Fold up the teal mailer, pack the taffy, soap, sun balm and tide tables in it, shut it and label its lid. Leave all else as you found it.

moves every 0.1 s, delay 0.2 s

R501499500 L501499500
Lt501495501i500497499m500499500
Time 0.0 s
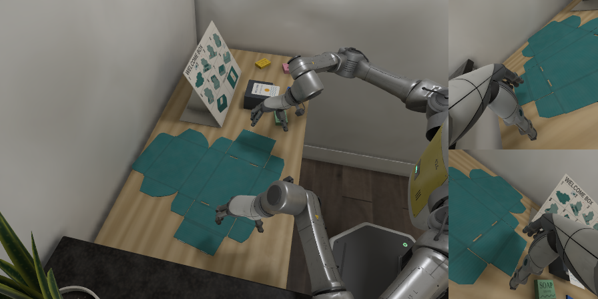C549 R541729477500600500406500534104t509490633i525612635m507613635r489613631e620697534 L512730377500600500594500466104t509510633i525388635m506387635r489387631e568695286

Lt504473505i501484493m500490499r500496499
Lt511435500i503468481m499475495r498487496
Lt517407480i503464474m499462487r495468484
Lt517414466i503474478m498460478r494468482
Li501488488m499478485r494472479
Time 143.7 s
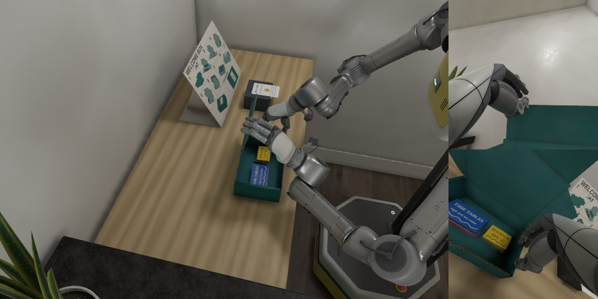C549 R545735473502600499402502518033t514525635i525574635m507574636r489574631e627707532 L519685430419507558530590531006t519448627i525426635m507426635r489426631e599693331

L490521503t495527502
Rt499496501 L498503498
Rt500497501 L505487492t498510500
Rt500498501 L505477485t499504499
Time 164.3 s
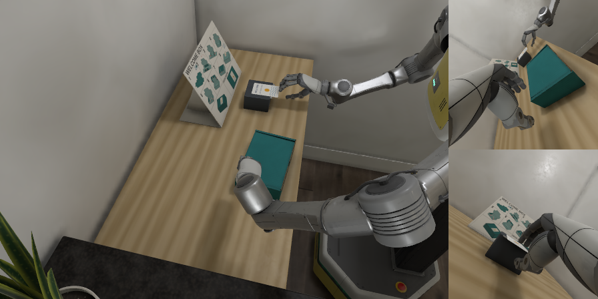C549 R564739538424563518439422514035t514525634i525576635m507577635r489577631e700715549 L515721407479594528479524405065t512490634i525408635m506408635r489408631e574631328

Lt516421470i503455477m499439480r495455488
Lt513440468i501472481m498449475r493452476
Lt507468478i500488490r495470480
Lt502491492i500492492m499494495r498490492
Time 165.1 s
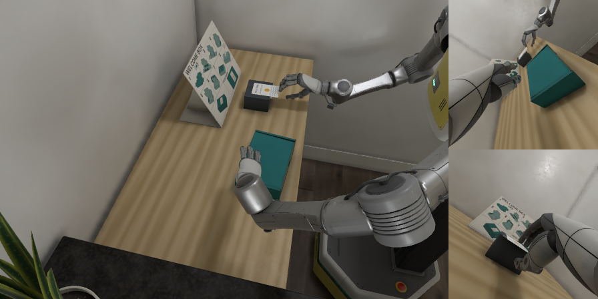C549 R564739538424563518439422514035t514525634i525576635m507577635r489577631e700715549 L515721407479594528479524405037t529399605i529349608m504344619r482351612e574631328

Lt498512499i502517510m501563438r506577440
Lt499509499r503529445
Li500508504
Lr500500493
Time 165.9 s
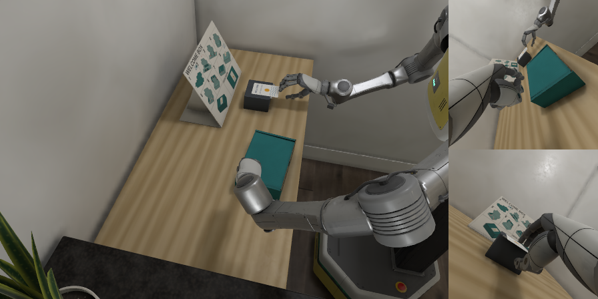C549 R563739538424563518439422514034t514526634i525575635m507576635r489577631e699715549 L515721407479594528479524405000t527414602i531381631m505457576r489459565e574631328

R484499504499500500500t501503500i500495500m500495500r500495500 Lm500500497
R487499504t500503500i500495500m500495500r500495500
R490499503t500503500i500495500m500495500r500495500
R494498502t501503500i500494500m500495500r500495500 Lm501500497
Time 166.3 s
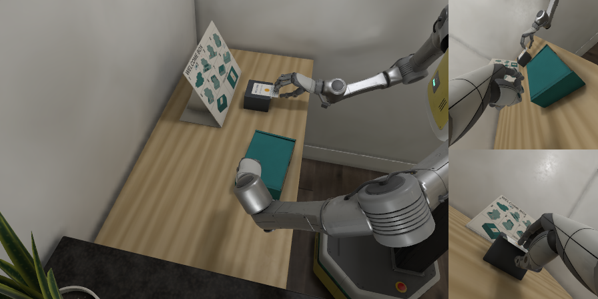C549 R556739540424563517439422514023t515530634i525569636m507569635r489570631e693716549 L515721407479594528479524405000t527414602i531381631m505457574r489459564e574631328

Rt501503500i500494500m500495500r500495500
R501499500t501504500i500494500m500495500r500495500
Ri500499499m500498500r500495500
Rt501504500i500500499m500500499r500495500 Lm500500497
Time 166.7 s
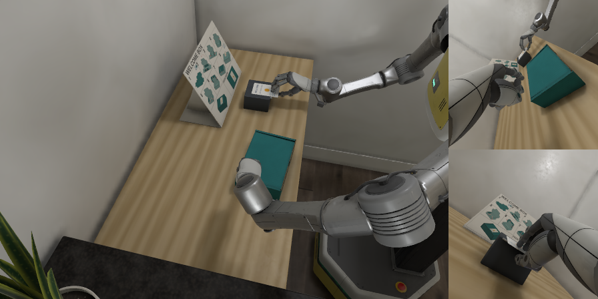C549 R554739541424563517439422514014t516534634i525563636m507564636r489564631e691716549 L515721407479594528479524405000t527414602i531381631m506457573r489459564e574631328

Rt501504500m500500499r500495500
Rr500495500
Rt501504500r500500499
Rt500501500r500499499 Lm500500497
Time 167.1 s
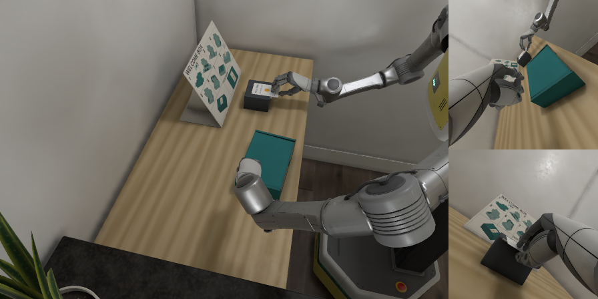C549 R554738540424563517439422514009t517538634i525563635m507563635r489559632e691716549 L515721407479594528479524405000t527414602i531381631m506457572r489459564e574631328

Rt500504499i500497500m500499500
Rt500507497i499495498m500498499
Rt500507497
R502499500t500507498i499495498m500496499r500498499
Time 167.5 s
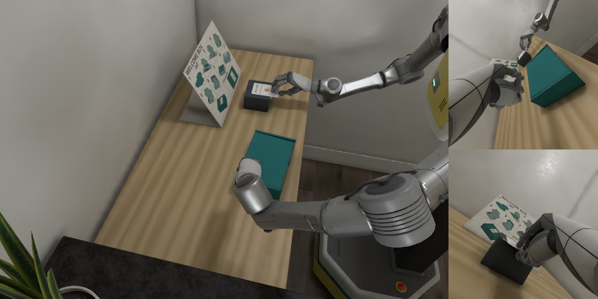C549 R554738540424563517439422514006t517541634i525562636m507564635r489560632e691716549 L515721407479594528479524405000t527414602i531381631m505456570r489459564e574631328

R506495499t500504499i499495499r500497499
R510489498t499504499i499494499m499496499
R515482497500500501500t499504499i499494498
R517478497501500503500t499506498i500495498
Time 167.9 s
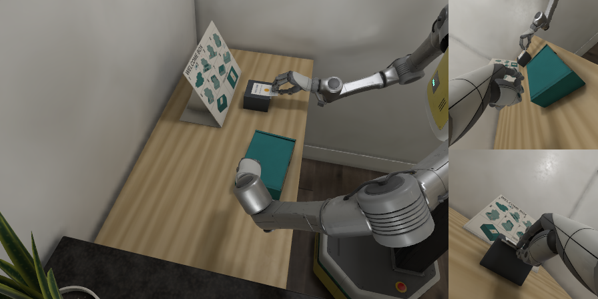C549 R555737540424563517438423514000t518544633i524560635m507561635r489558631e693716548 L514721407479594528479524405000t527414602i531381631m505456570r489459564e574631328

R518476497501500505500t499505499i500497499
R519473496501500506500t499505498m500498499
R519466495501500505500t499504498e516495503
R517461492501501503500t498505498i499496498e511496502
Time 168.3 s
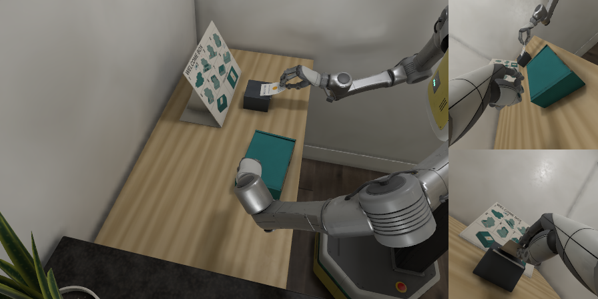C549 R563726538421558518443419513000t518545633i524558634m506560634r489557631e701715549 L515721407479594528479524405000t527414602i531381631m505456570r489459564e574631328

R508465477500501502500t498505499i499496499e498504494
R498474461500502502500t498505499e484513483
R490486451t498505499e474520474
R486494447t498505498m500497499e470522467
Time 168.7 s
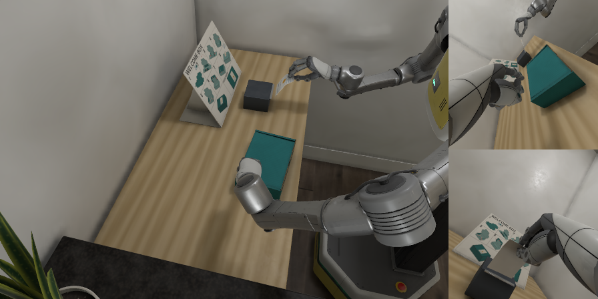C549 R566711526419555520446417514000t518545633i524558635m506560634r489557631e701716546 L515721407479594528479524405000t527414602i531381631m505456570r489459564e574631328

R485497446500501501500t498505498i500495498e469521462
R486497447500502501500t498505498e469518460
R486497448t497505498
R485497448500501500500t497506498
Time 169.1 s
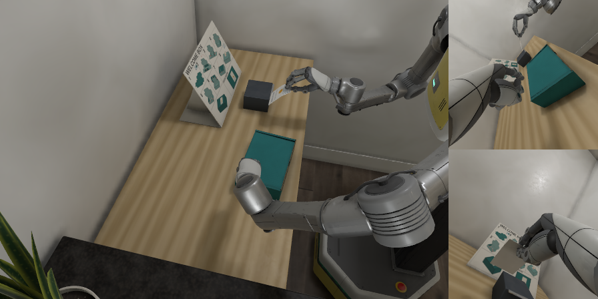C549 R560710506419555522447416515000t518545633i525558635m506559634r489557631e689725530 L515721407479594528479524405000t527414602i531381631m505456570r489459564e574631328

R485498447500501500500t497506498i499497499e466508467
R485498447500501501500t497506498e456501484
R485499449500501501500t497506498e455499485
R486501449500501500500t497505498i499496498e464499471
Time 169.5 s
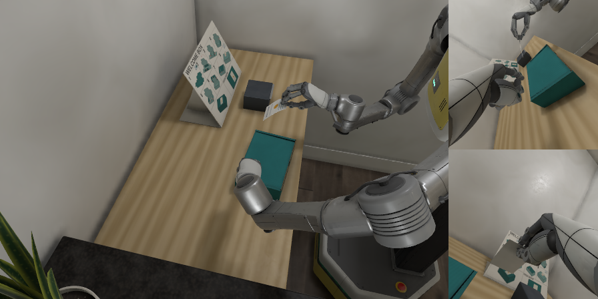C549 R552709482419554524448416515000t518545633i525558635m506559634r489557631e674729516 L515721407479594528479524405000t527414602i531381631m505456570r489459564e574631328

R486504448500501500500t497505498e472499461
R486507448t496505498e475497459
R486509449499501500500t496505498i500496499e474495462
R487510453t496505498e468491472
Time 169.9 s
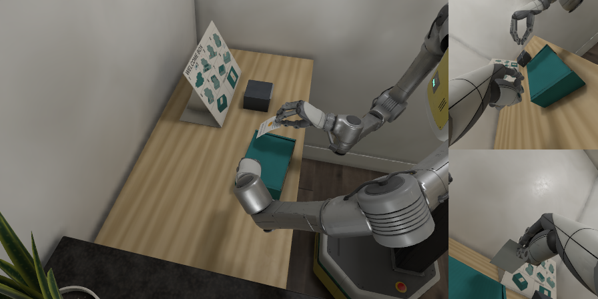C549 R545711459419553526449415516000t518545633i524558634m506559634r489557631e660728501 L515721407479594528479524405000t527414602i531381631m505456570r489459564e574631328

R493506472500500500500t496505498e476492487
R499501492t496505498e490497497
Rt496506498i499497499
R502499502t496506498
